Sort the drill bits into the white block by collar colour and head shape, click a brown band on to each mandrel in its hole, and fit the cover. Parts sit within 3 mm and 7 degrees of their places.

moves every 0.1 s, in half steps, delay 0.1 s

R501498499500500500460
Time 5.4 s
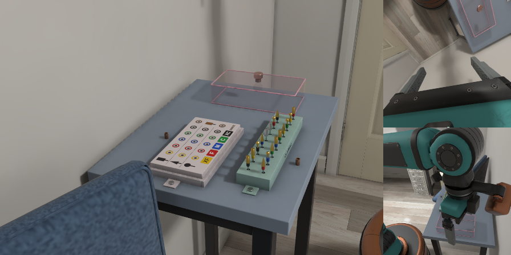C528 R544540543500600500430500428110

R503506486500498500460
R502518466500494500460
R506528436500490500460
R506534408500488500460
R507536387500488500476
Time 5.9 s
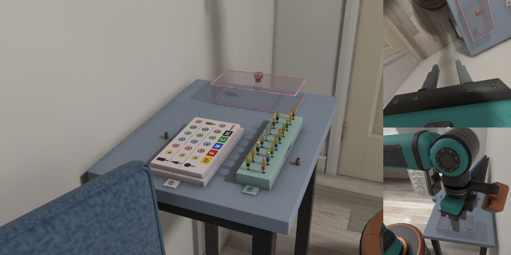C528 R544544537500600500433500426030

R508536377500488500500
R507538373499490501500
R508538371499490501500
R508538371499488501500
R508538371499488501500
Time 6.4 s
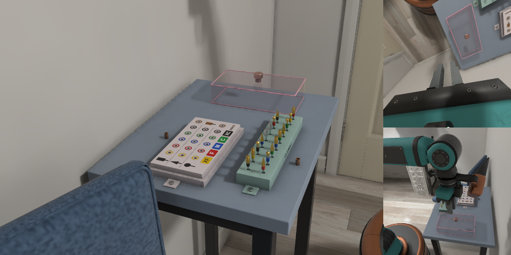C528 R545552512500600500439500421017

R507538370499488501500
R507538370500488500500
R507538370500488500500
R508536371499488501500
R510538370499490501500
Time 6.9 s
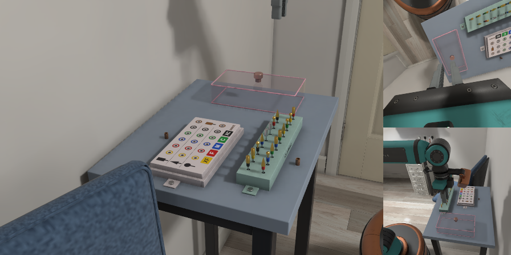C528 R546560486500600501446501416017

R510538370497490500500
R508538371497488500500
R506536377497488500500
R506536394499488501500
R505536415499488501500
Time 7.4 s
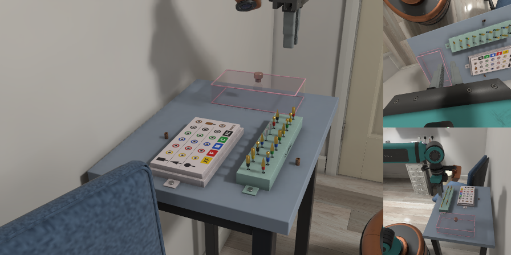C528 R548569458500600500454500411017

R505530443
R502518469
hold
hold
hold
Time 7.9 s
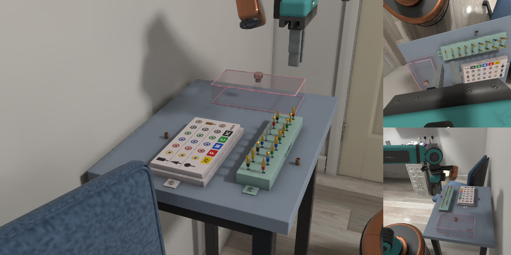C528 R548573451500600500457500410017

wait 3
R504496499
hold
hold
R503496500
hold
hold
R503502500
R503522500
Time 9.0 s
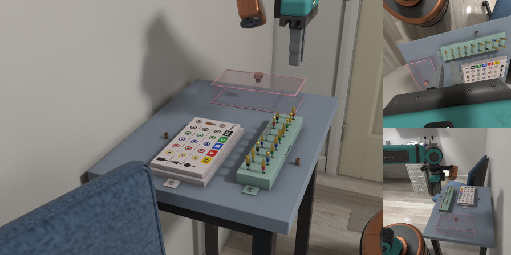C528 R549573451500600500457500410017

R503546503
R503566506
R504578510
R506590508
R504598507
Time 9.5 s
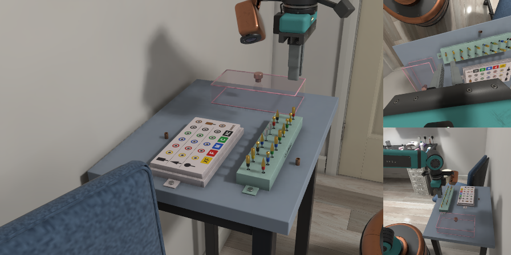C528 R549582452500600500457500410017

R503592503
R503576503
R503554500
R503536500
R503520500
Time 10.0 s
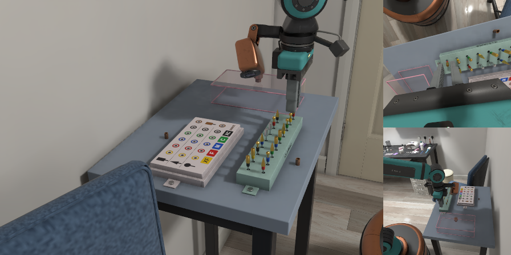C528 R549599453500600500457500410017

R503508500
hold
hold
R501498499500500500489
hold
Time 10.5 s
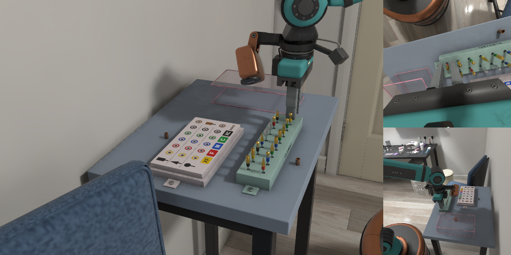C528 R549602453500600500457500410013

hold
hold
R503496500500500500497
R503484500
R503470500
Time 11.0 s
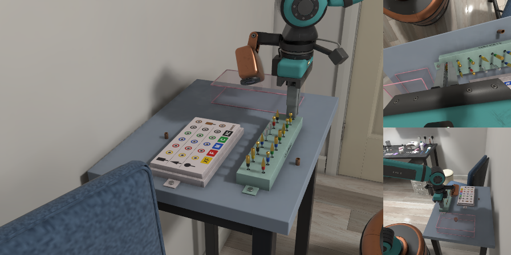C528 R549602453500600500457500410005

R503452500500500500506
R499438499
R486434495
R467438488
R433456474
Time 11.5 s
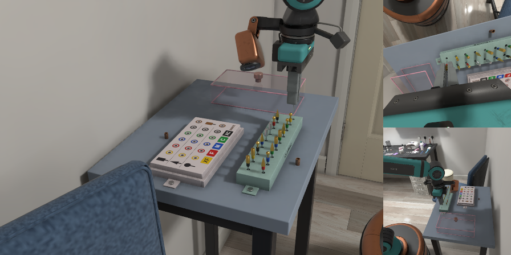C528 R548593452500600500457500410005

R402472463
R379486455
R369494451
R366498448
R365498449
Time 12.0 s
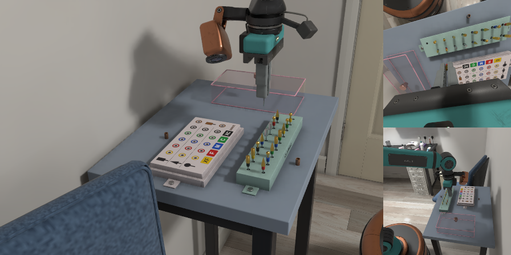C528 R527587444501600500457500410005

R365498449
R365498449
R369502451
R378506453
R403522464
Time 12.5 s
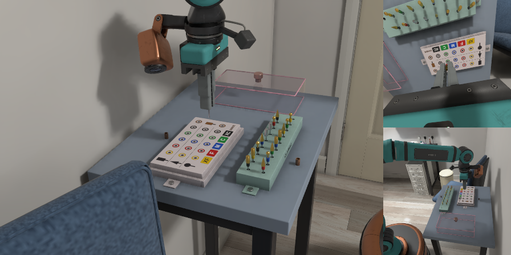C528 R499588434501600500457500410005

R433536474
R464548485
R486548492
R497536497
hold
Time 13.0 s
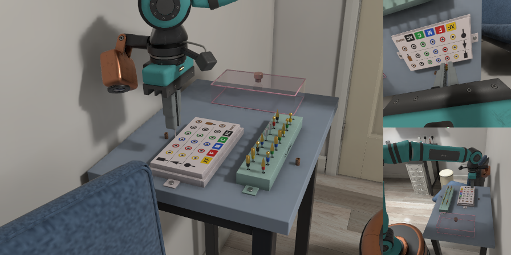C528 R487595430500600500457500410005

hold
hold
hold
R504506501
R504514501
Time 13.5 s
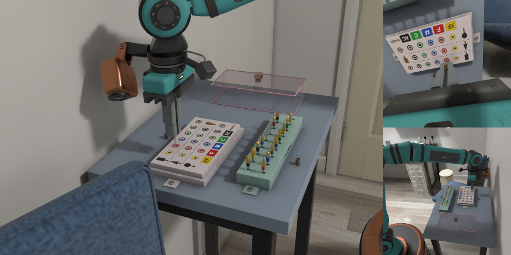C528 R487598430500600500457500410005

R504520501
R503522500
R503516500
R503508500501500501512
hold
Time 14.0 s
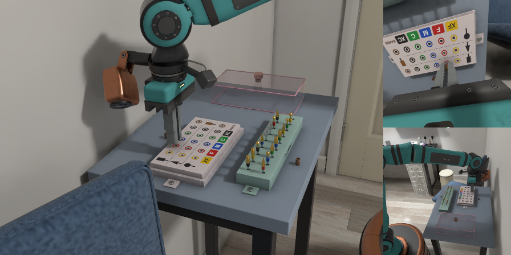C528 R487602430500600500457500410007

R503498500
hold
hold
hold
hold
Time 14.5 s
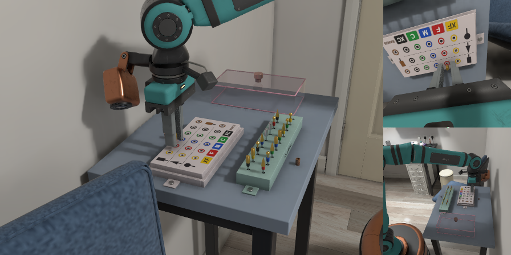C528 R487602430500600500457500410017

hold
R503470500
R504446501
R521436504
R544444512
R575464520
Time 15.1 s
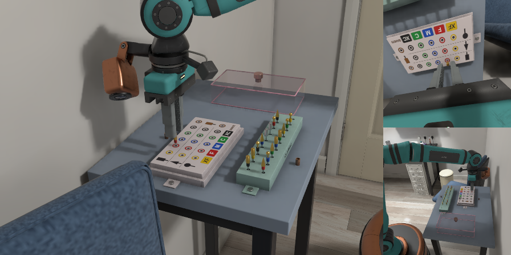C528 R488596430500600500457500410017

R599476527
R616486533
R623492534
R628496535
R629498537
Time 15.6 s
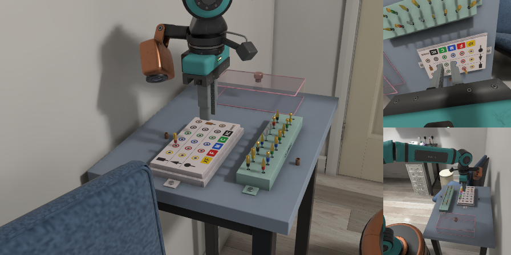C528 R507592435499600500457500410017

R631498535
R629498534
R626500534
R616502533
R595512526
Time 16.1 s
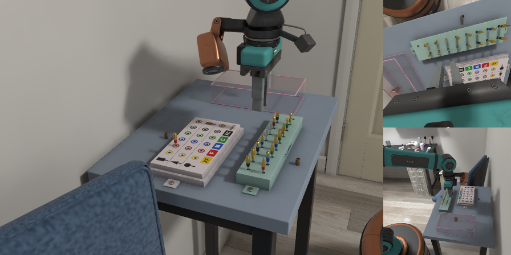C528 R535592443499600500457500410017

R570524518
R540540511
R520548505
R509544503
R504532501
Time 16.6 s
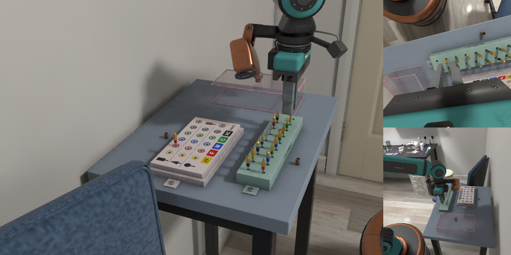C528 R546598446500600500457500410017

R503518500
hold
hold
hold
hold
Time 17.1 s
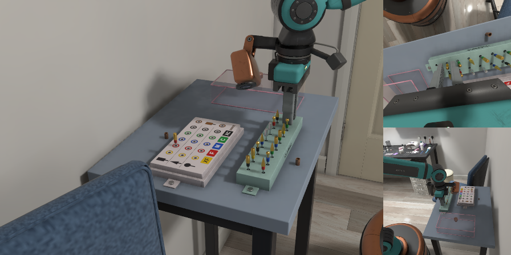C528 R546602446500600500457500410017

R503498500500500500489
hold
hold
R501498499500500500497
R501492499
R501480499
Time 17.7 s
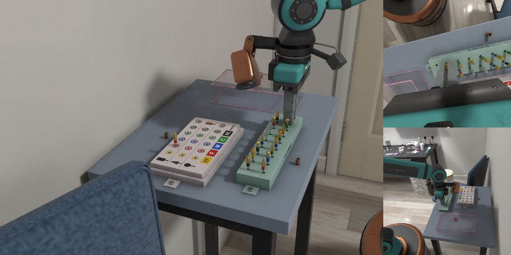C528 R546602446500600500457500410005

R503462500500500500506
R503442500
R494434497
R481434487
R457446475
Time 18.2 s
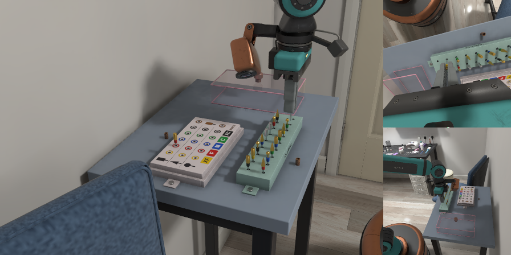C528 R546595446500600500457500410005

R433464460
R413480449
R400490442
R395494439
R393498438
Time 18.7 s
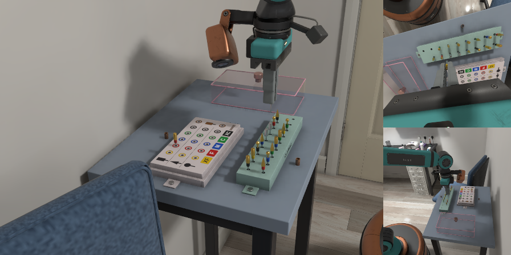C528 R530587437500600501457501410005

R395498436499500501500
R395498436
R396500438
R399502440
R413514449
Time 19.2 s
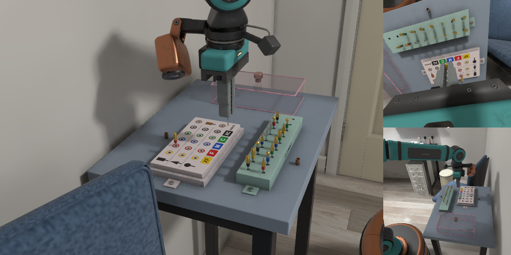C528 R510587426500600500457500410005

R433528460
R459542474
R479550488
R493544496
R500528500
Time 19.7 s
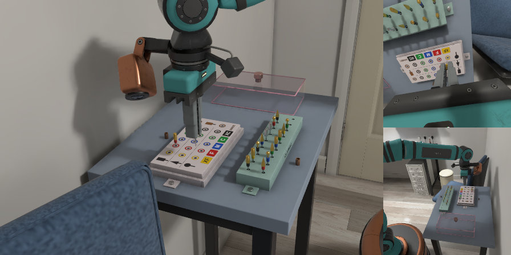C528 R497594418500600500457500410005

hold
R503502500
hold
hold
R503504500
R503512500
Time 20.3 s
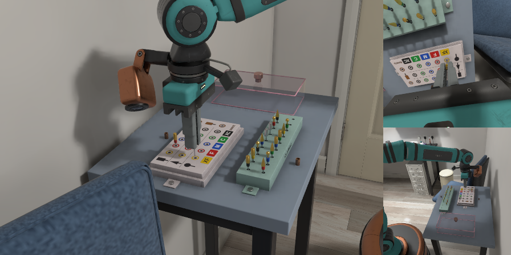C528 R496598418500600500457500410005

R503520500
R503522500
R503516500
R503508500500500500512
hold
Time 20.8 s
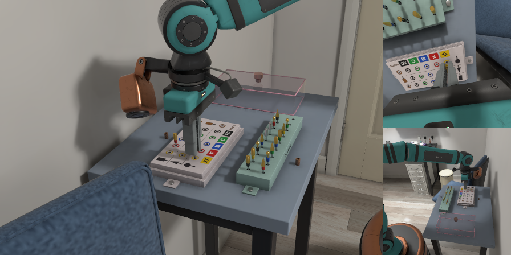C528 R497602418500600500457500410005

hold
hold
hold
hold
hold
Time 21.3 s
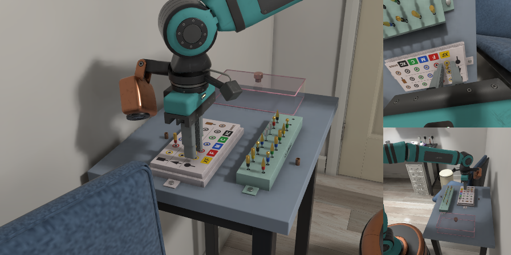C528 R497602418500600500457500410017

hold
hold
hold
R503472500
R504448501
